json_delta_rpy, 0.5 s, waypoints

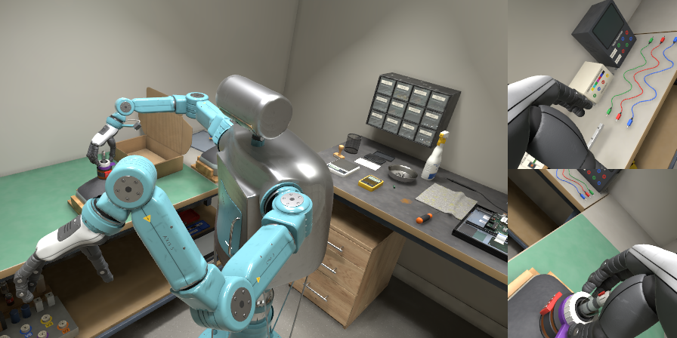R 475 -491 209, 0 0 -100, 90 44 0, 38, tips 15 20 125, 24 73 125, 7 73 125. L 552 352 419, 0 0 -100, -100 0 0, 96, tips 15 12 123, 21 -106 124, 4 -106 125. Base. Camera 492 863 909, -39 -80 -47, -92 37 12

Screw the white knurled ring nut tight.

{"right": {"position": {"x": -2.2, "y": 1.0, "z": -0.2}, "rotation": {"roll": -0.2, "pitch": 0.2, "yaw": -50.4}, "grip": 0.21, "thumb": {"thumb_x": 1.6, "thumb_y": 13.7, "thumb_z": -3.1}, "index": {"index_x": -0.8, "index_y": -7.1, "index_z": -2.0}, "middle": {"middle_x": -0.2, "middle_y": -5.8, "middle_z": -0.9}}, "left": {"position": {"x": -0.8, "y": 0.1, "z": 0.4}}, "base": {"forward": -0.1, "left": -0.2, "turn_left": 0.0}}
